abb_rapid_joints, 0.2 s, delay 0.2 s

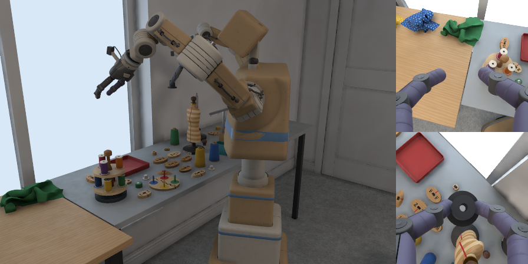R joints 149 63 -121 98 -77 17 -159, 458 -425 398, 51 14 -85, 25 -97 0, 21, tips 0 -17 145, 0 20 146. L joints 153 53 -116 107 -67 12 -137, 488 322 480, 69 -18 -70, -26 -97 0, 37, tips 0 27 146, 0 -27 146. Torso joints 483. Base. Camera -48 1437 721, 19 -94 -30, -98 -20 0
T_ROB_R: MoveAbsJ [149.0,63.0,-120.8,98.2,-77.1,17.3,-158.5], vmax, fine, tool0;
T_ROB_R: g_MoveTo 20.6;
T_ROB_R: Set_thumb [0.0,-17.4,145.1];
T_ROB_R: Set_index [0.0,19.8,146.2];
T_ROB_L: MoveAbsJ [152.6,53.4,-115.7,106.9,-67.1,12.4,-137.1], vmax, fine, tool0;
T_ROB_L: g_MoveTo 37.1;
T_ROB_L: Set_thumb [0.0,27.1,145.6];
T_ROB_L: Set_index [0.0,-26.6,146.5];
Set_torso [483.1];
Set_base [0.0,0.0,0.0];

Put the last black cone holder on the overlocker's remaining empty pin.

T_ROB_R: MoveAbsJ [149.0,63.0,-120.8,98.3,-77.1,17.3,-158.5], vmax, fine, tool0;
T_ROB_R: g_MoveTo 6.0;
T_ROB_R: Set_thumb [0.0,7.6,132.9];
T_ROB_R: Set_index [0.0,-17.4,125.4];
T_ROB_L: MoveAbsJ [152.6,53.3,-115.7,107.0,-67.1,12.4,-137.0], vmax, fine, tool0;
T_ROB_L: g_MoveTo 37.6;
T_ROB_L: Set_thumb [0.0,27.0,145.6];
T_ROB_L: Set_index [0.0,-26.9,146.4];
Set_base [-27.3,-54.5,0.0];
